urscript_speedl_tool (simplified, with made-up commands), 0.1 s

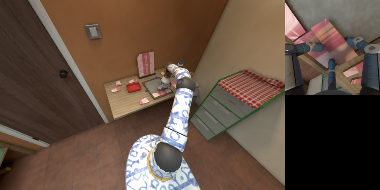R 216 664 710, -4 100 8, 65 -4 76, 53, tips 0 -29 132, 38 23 146, -26 13 133. Base. Camera 1499, 0 74 68, 100 0 0

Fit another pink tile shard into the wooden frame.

speedl(in_tool([0.003, 0.008, 0.018, -0.06, -0.06, -0.10]), a=5)
rq_move(187)
set_thumb([0.000, 0.000, 0.000])
set_index([0.000, 0.000, 0.000])
set_middle([0.000, 0.000, 0.000])
set_base([0.000, 0.000, 0.00])
